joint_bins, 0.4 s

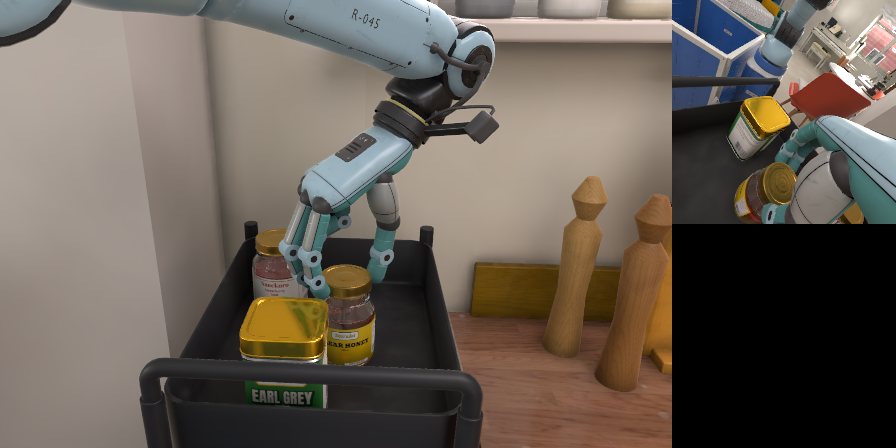R joints 83 38 25 44 11 109 -163, 355 -691 791, 1 1 -100, 17 99 1, 50, tips 18 21 148, 29 89 149, 7 90 148, -12 51 67, -26 50 61. Camera -78 -390 1069, 77 -51 -38, -55 -83 0

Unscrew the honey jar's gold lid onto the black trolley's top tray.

125 116 133 137 127 122 130 79 128 128 128 128 128 128 128 128 128 128 128 128 128 128 128
